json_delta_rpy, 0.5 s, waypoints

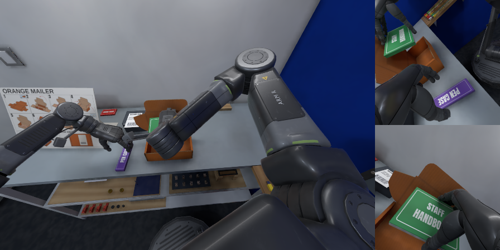R 438 -131 1025, 37 -16 -91, 84 -35 40, 96, tips 15 -14 122, 21 106 124, 4 104 125, -12 105 122, -28 96 107. L 500 89 927, 0 0 -100, 42 91 0, 72, tips 15 -3 125, 23 -90 126, 6 -90 125, -10 -40 66, -21 -39 60. Base. Head -27 44. Camera 79 -36 1408, 62 -33 -71, -45 -89 1

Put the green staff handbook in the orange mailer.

{"right": {"position": {"x": 7.5, "y": -8.1, "z": -55.5}, "rotation": {"roll": 0.0, "pitch": -0.3, "yaw": 0.6}, "grip": 0.92, "thumb": {"thumb_x": -0.6, "thumb_y": 26.6, "thumb_z": 5.2}, "index": {"index_x": -1.9, "index_y": -12.0, "index_z": 3.0}, "middle": {"middle_x": 0.7, "middle_y": -9.4, "middle_z": 0.4}, "ring": {"ring_x": -0.2, "ring_y": -3.4, "ring_z": 0.9}, "little": {"little_x": -0.3, "little_y": 1.4, "little_z": -0.2}}, "left": {"position": {"x": -0.1, "y": -0.8, "z": 0.0}, "thumb": {"thumb_x": 0.4, "thumb_y": 0.0, "thumb_z": -0.1}, "index": {"index_x": 0.0, "index_y": -0.2, "index_z": 0.0}, "middle": {"middle_x": -0.1, "middle_y": 0.3, "middle_z": 0.1}, "ring": {"ring_x": 0.0, "ring_y": 0.2, "ring_z": -0.6}, "little": {"little_x": 0.0, "little_y": -0.4, "little_z": -0.2}}, "base": {"forward": 0.0, "left": 0.1, "turn_left": 0.0}, "head": {"pan": -0.1, "tilt": 0.0}}
